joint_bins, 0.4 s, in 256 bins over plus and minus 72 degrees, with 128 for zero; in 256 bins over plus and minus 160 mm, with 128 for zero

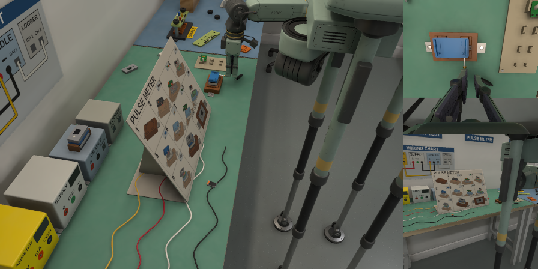R joints 117 91 -82 139 -84 95 -158, 441 -234 815, 0 -1 -100, 1 -100 1, 14. Torso joints 601. Base. Camera 330 922 1550, 14 -72 -68, -98 -20 1

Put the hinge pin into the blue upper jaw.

125 128 128 126 128 128 129 30 128 128 128 128
